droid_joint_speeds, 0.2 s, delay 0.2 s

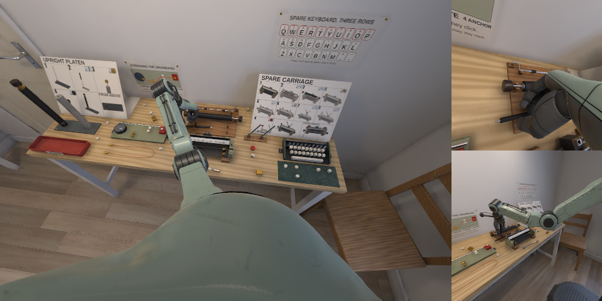R joints -32 45 63 -25 -97 64, 705 313 60, -15 11 -98, 78 -59 -19, 19, tips 20 37 148, 31 75 150, 8 76 150, -14 49 79. Torso joints 571. Base. Camera 99 10 758, 54 8 -84, 15 -99 0

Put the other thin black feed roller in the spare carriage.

[0.01, -0.32, 0.48, 0.31, 0.59, -1.22, 0.83, 0.000, 0.000, 0.000, 0.000, 0.000, 0.000, 0.000, 0.000, 0.000, 0.000, 0.000, 0.000, 0.000, 0.000, 0.000, 0.00]
